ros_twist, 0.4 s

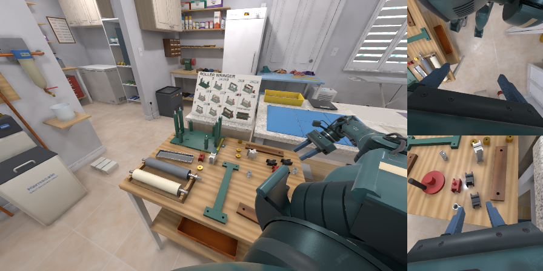R 192 -715 71, 42 48 -77, 75 -66 -1, 49. L 260 124 418, 0 0 -100, 0 100 0, 110. Base. Head -39 34. Camera 98 -55 509, 64 -51 -57, -62 -78 0

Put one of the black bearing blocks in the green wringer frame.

right_twist: {linear: {x: 0.031, y: 0.029, z: -0.098}, angular: {x: -0.01, y: -0.03, z: 0.01}}
right_gripper: {position: 0.049}
left_twist: {linear: {x: 0.000, y: 0.000, z: 0.000}, angular: {x: 0.00, y: 0.00, z: 0.00}}
left_gripper: {position: 0.110}
cmd_vel: {linear: {x: 0.000, y: 0.000}, angular: {z: 0.000}}
head: {pan: 0.00, tilt: 0.00}
